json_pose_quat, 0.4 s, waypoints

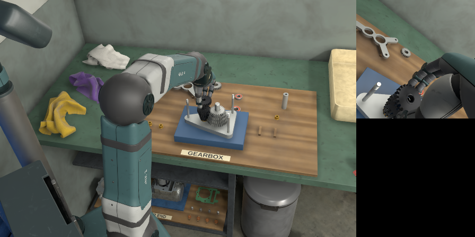R 487 303 144, -2 3 -100, 86 51 0, 45, tips 15 15 125, 24 75 126, 7 75 125. Base. Camera -69 -478 930, 37 64 -67, 83 -55 -7
{"arm": {"position": [0.487, 0.303, 0.144], "rotation": [0.017, -0.495, -0.869, -0.007], "gripper": 0.045, "thumb": [0.015, 0.015, 0.125], "index": [0.024, 0.075, 0.126], "middle": [0.007, 0.075, 0.125]}, "base": [0.000, 0.000, 0.000]}

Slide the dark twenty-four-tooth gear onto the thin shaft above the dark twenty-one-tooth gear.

{"arm": {"position": [0.486, 0.303, 0.123], "rotation": [0.017, -0.495, -0.869, -0.008], "gripper": 0.030, "thumb": [0.017, 0.029, 0.123], "index": [0.024, 0.067, 0.125], "middle": [0.006, 0.071, 0.125]}, "base": [0.000, 0.000, 0.001]}
